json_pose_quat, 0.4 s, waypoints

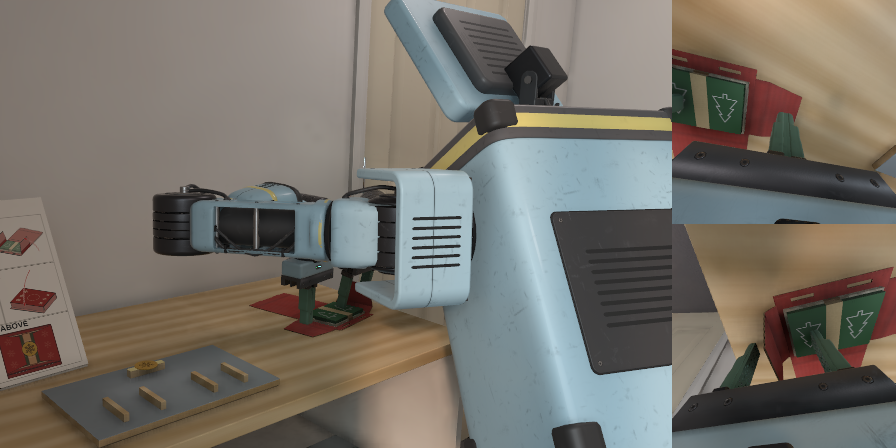R 561 113 27, 17 14 -98, -59 81 1, 72. L 453 254 30, 1 1 -100, -59 81 0, 0. Base. Camera -724 651 450, 92 -35 -18, -35 -94 4
{"right": {"position": [0.561, 0.113, 0.027], "rotation": [0.101, -0.308, 0.945, 0.039], "gripper": 0.072}, "left": {"position": [0.453, 0.254, 0.030], "rotation": [0.004, -0.309, 0.951, 0.001], "gripper": 0.000}, "base": [0.000, 0.000, 0.000]}

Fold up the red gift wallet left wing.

{"right": {"position": [0.562, 0.112, 0.018], "rotation": [0.100, -0.309, 0.945, 0.032]}, "left": {"position": [0.434, 0.281, 0.014], "rotation": [0.003, -0.311, 0.950, 0.002]}}
